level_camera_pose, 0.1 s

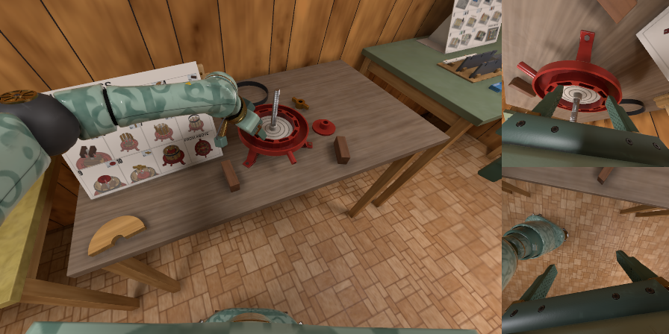R 375 223 203, -1 100 1, 72 0 69, 110. L 4 423 467, 35 84 42, -75 -2 66, 79. Base. Camera 546, 0 80 60, 100 0 0
R594556301499600501572500569110 L501606367535584542425498566079 B500500500

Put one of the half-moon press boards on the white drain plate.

L490608358530590533428498570094
